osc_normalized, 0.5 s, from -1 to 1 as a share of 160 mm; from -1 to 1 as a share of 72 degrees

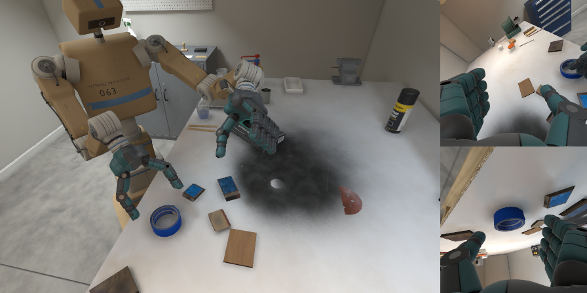R 724 -77 91, 67 19 -72, -7 98 19, 127, tips 0 -78 181, 43 75 184, 14 75 184, -14 75 184, -43 75 184. L 835 174 248, 68 -60 -43, -73 -46 -51, 119, tips 0 74 181, 43 -71 184, 14 -71 184, -14 -71 184, -43 -71 184. Camera 1265 -153 660, -68 41 -61, 54 84 -5

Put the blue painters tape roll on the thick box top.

[-0.001, -0.002, 0.000, 0.000, 0.000, 0.000, -0.63, 0.000, 0.000, 0.000, 0.000, 0.000, 0.000, 0.000, 0.000, 0.000, 0.000, 0.000, 0.000, 0.000, 0.000, 0.000, -0.001, 0.013, 0.009, 0.001, -0.001, 0.001, -0.54, 0.000, 0.000, 0.000, 0.000, 0.000, 0.000, 0.000, 0.000, 0.000, 0.000, 0.000, 0.000, 0.000, 0.000, 0.000]
